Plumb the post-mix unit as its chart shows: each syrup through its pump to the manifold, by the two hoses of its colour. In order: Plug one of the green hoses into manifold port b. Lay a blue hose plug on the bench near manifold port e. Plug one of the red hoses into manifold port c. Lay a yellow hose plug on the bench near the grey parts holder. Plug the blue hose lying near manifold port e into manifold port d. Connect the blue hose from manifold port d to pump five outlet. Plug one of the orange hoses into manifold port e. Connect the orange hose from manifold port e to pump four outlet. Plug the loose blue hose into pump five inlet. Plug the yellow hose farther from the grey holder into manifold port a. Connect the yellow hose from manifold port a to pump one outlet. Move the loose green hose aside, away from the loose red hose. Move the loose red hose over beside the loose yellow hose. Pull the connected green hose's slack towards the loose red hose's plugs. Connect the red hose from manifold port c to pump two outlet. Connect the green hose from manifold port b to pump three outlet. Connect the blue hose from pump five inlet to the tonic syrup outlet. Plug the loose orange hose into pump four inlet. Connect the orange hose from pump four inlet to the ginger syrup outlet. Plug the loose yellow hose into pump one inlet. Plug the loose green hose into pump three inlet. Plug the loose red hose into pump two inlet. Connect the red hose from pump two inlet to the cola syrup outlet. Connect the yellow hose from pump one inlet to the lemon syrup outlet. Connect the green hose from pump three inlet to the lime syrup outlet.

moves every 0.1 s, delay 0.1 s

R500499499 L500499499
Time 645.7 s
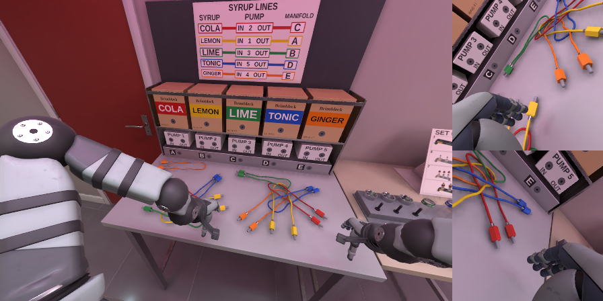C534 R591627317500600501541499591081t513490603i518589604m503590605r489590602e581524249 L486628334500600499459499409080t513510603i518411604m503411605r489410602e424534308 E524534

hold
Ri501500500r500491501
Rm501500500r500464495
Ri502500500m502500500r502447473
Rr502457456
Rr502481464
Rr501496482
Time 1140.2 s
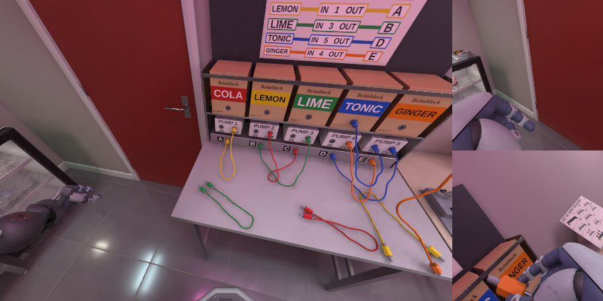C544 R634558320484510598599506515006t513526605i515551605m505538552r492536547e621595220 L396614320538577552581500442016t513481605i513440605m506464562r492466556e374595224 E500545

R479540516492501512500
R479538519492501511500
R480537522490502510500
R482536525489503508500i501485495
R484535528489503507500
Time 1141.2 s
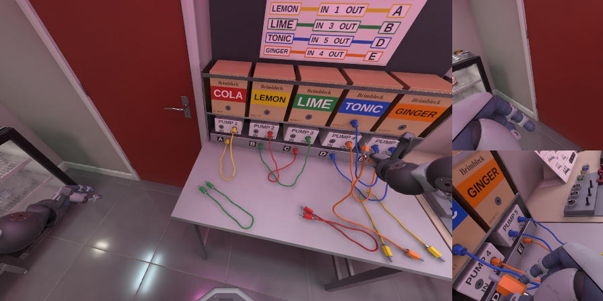C544 R614599347486539591591540497006t515526605i513552605m505538552r492536547e624569248 L396614320538577552581500442016t513481605i513440605m506464562r492466556e374595224 E500545

R496532533488502503500t502520493i503481492
R503531534488501501500t502521492i503479491
R510530534487500500500t502523491i503477490
R516528533487500499500t502524490i501476489
R517525532489500498500t504524490
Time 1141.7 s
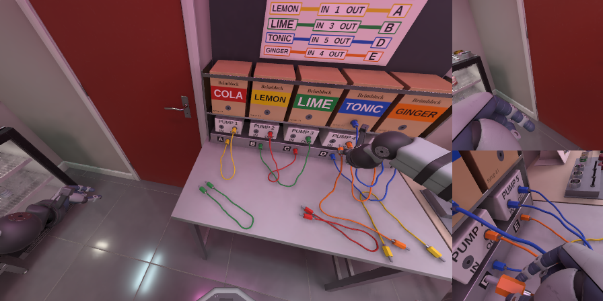C544 R614618366486558580589542485005t514527605i517552606m505538552r492536547e614561272 L396614320538577552581500442016t513481605i513440605m506464562r492466556e374595223 E500545

R515521530492500498500
R512515527495500499500t502524490i502477490
R508509522498500499500
R505505516t502523491i502479491
R503502509t503521492i503480492
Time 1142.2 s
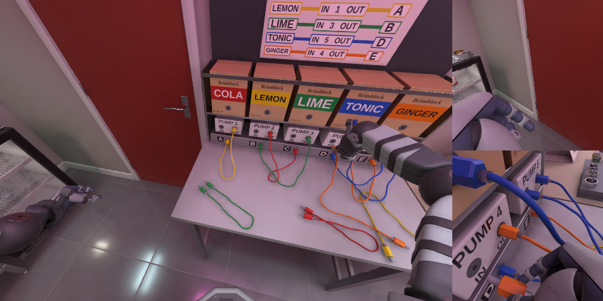C544 R621629381487569571590538480005t512527605i514552605m505538552r492536547e600564289 L396614319538577552581500442016t513481605i513440605m506464562r492466556e374595223 E500545

R502500503t503519493i501481492
Rt504518494i497483493
Rt505516495i497484494
Rt505516495i503484495
hold
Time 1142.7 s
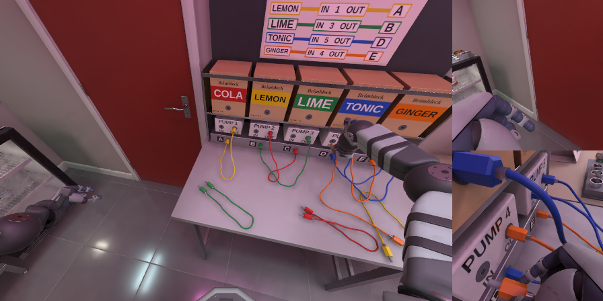C544 R622629384487569572590538480005t510527605i513552605m505538552r492536547e597566292 L396614319538577552581500441016t513481605i513440605m506464562r492466556e374595223 E500545

Rt504515495i502486495
R501500498t504512496i502488496
Rt503510497i502490497
Rm500500501
Rt503515496i502486496
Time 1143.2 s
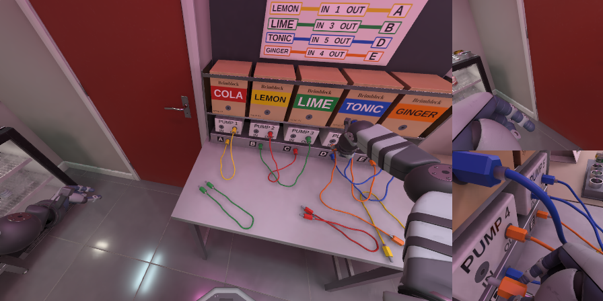C544 R622629384488569572590538480006t511526605i513552606m505538552r492536547e597566292 L396614319538577552581500441016t513481605i513440605m506464562r492466556e374595223 E500545

Rt503517495i502484494
hold
R501499500499501500500t502513496i501487496
R501499502497502501500t502511497i501490497
R502498503494503501500
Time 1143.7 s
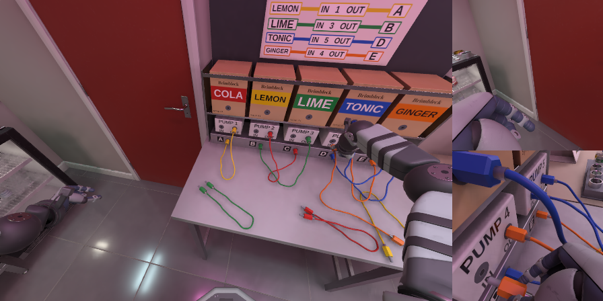C544 R622629384488569571590538479006t511526605i513552606m505537553r492536547e597566293 L396614319538577552581500441016t513481605i513440605m506464562r492466556e374595223 E500545

R502498504492504501500t502509498i501492498r500500501
R503501503492505502500t502508498i501493498m500500501
R503502501494505502500t502507498i501494498m500500502r500499502e454524523
R500495502t502506499m500499503r500499503
R500491504500501499500m500499503r500499503
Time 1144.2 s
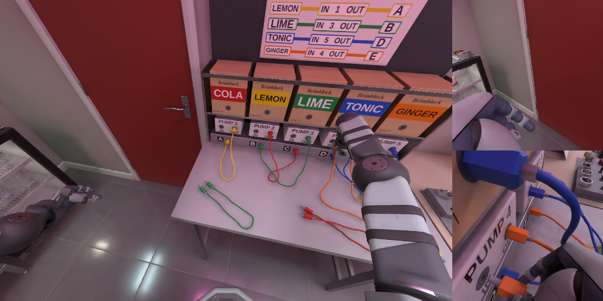C544 R624631386490577563587537468006t512526605i513553606m505537554r492536548e579573304 L396614319538577552581500442016t513481605i513440605m506464562r492466556e374595223 E500545

R501496502t501510497i501490497e495503502
R502499500502501499500t502515496i502486496m500501500r499500500e503496500
R503500500505502499500t502515495i502485495m500501498r500501498e510490496
R502501500507503498500t503515495
R500499501508503498500t504513496i502487496m500500498r500501498
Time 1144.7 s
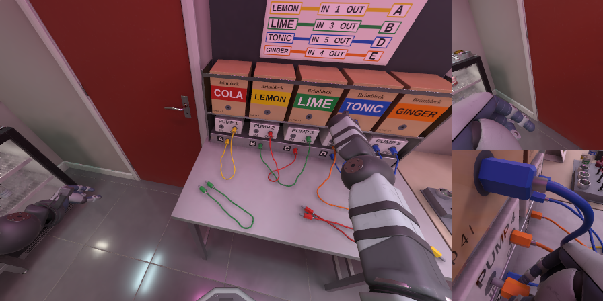C544 R624628389493575565587537467005t509527605i513553606m505537556r491535550e577573305 L396614320538577552581500442016t513481605i513440605m506464562r492466556e374595223 E500545

Rt505511497i502488496m500500498r500500498
Ri502489497
Rt505510498r500500499 L500500500
hold
hold
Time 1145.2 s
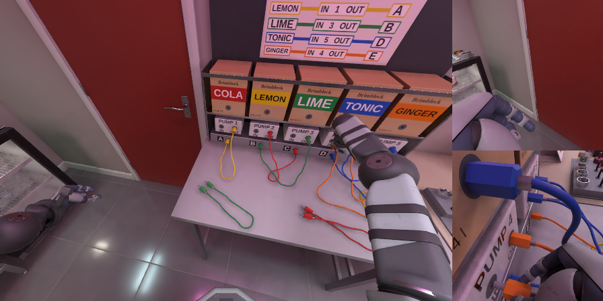C544 R624628389496571570587537467005t509528604i513553606m506537553r491536547e582569303 L396614320538577552581500441016t513481605i513440605m506464562r492466556e374595224 E500545

Rt504507498i501490497r500500501
R501499500502500500500t504506499i501492498m500500501
R499500497506501499500t504505499i501493498m500500503r500499502
R498500494510503498500t504505499m500500504r500499503
R497500490514505497500t503505499i501494499m500500504r500499503
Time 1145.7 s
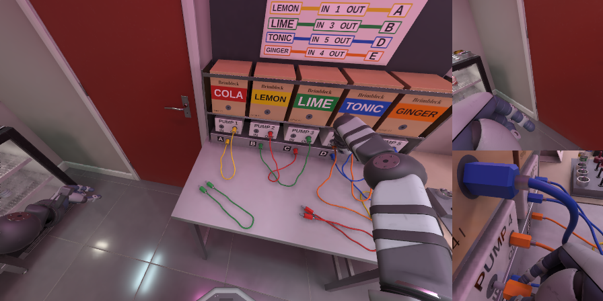C544 R624628388497569573587538467006t510527605i513553606m506537554r491536548e585567300 L396614320538577552581500441016t513481605i513440605m506464562r492466556e375595223 E500545

R496500488516506496500r500499503
R496500489514505497500t501507498i501493498
R497499493510503499500t501506498
R498500497505502500500t501505499i501494499
R499500499t501506499
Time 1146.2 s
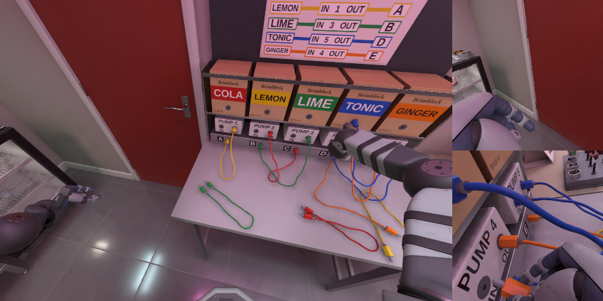C544 R622628385508550587586541469006t512526605i513553606m506537558r491534552e596564293 L396614319538577552581500441016t513481605i513440605m506464562r492466556e374595223 E500545

Rt502508498i501492498
Rr500500499
Ri501493498
Rt501507498m500500499
hold
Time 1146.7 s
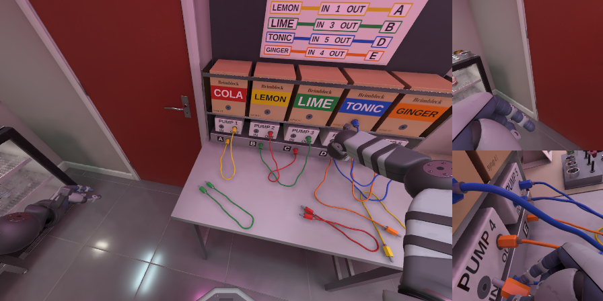C544 R622628384508548587585542469006t512526605i513553606m506537558r491534551e596564292 L396614319538577552581500441016t513481605i513440605m506464562r492466556e374595223 E500545

Rt501506499
Ri500494498m500500501
Rt501505499i500495499r500500501
Rm500499502
Rt501505499r500500502
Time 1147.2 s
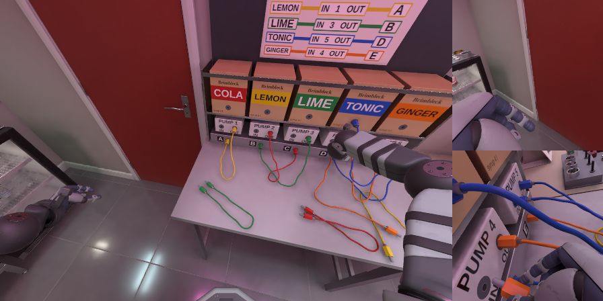C544 R622628384508549587585542469007t512526605i513553606m506537558r491534551e596564292 L396614319538577552581500442016t513481605i513440605m506464562r492466556e374595223 E500545

hold
Rm500500501
Rt501504499i501495499r500500501
hold
R501499499498498500500m500500501
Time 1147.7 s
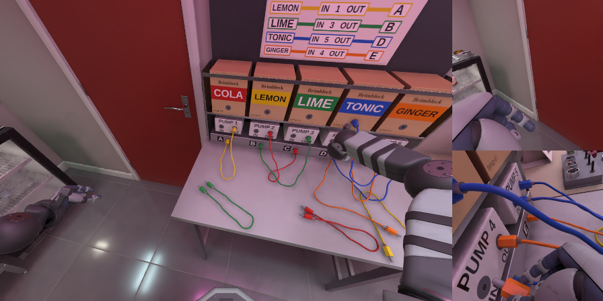C544 R622628384508549587585542469006t512526605i513553606m506536560r491534553e596564292 L396614319538577552581500441016t513481605i513440605m506464562r492466556e374595223 E500545

R502498500494495501500i500496499
R503497502490493503500
R503497503486491504500
R504497503485489503500
R504497503484489503500t500504499
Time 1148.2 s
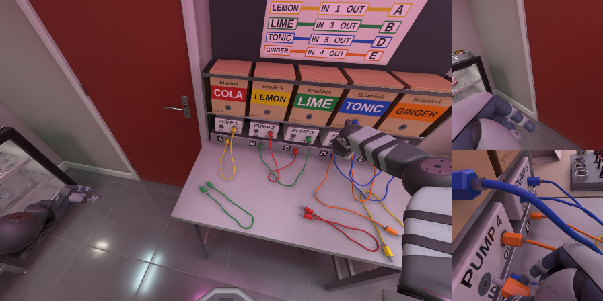C544 R623628386498561580587540472006t512526605i513553606m506536561r491534554e595563294 L396614319538577552581500441016t513481605i513440605m506464562r492466556e374595223 E500545

R504498503486491503500
R501498503490493502500
R500498500494496501500
R500498499498498501500
hold
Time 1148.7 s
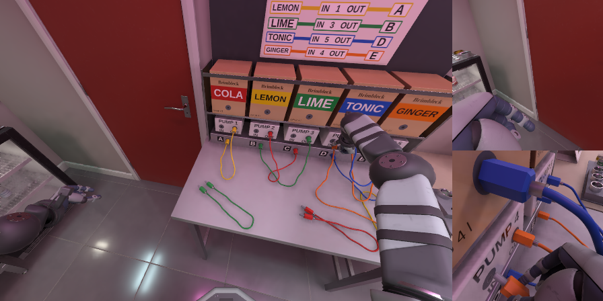C544 R624628387484576563589538477006t512526605i513553606m506536561r491534554e585567300 L396614319538577552581500442016t513481605i513440605m506464562r492466556e374595223 E500545

hold
hold
hold
hold
hold
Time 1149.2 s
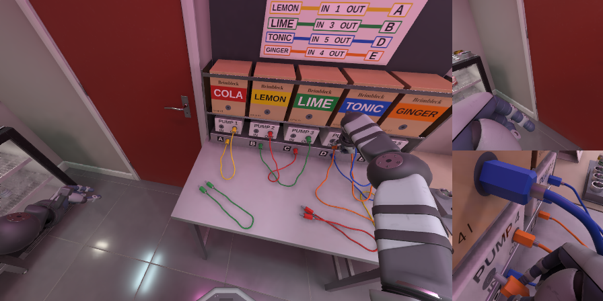C544 R624628387483576563589539477006t512526605i513553606m506536561r491534554e584567301 L396614319538577552581500441016t513481605i513440605m506464562r492466556e374595223 E500545

hold
hold
hold
hold
hold
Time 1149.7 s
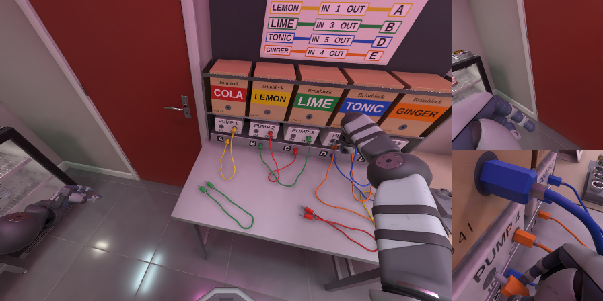C544 R624628387483576563589539477005t512527605i513552606m506536561r491534554e584567301 L396614319538577552581500441016t513481605i513440605m506464562r492466556e374595223 E500545

hold
hold
hold
hold
hold
hold
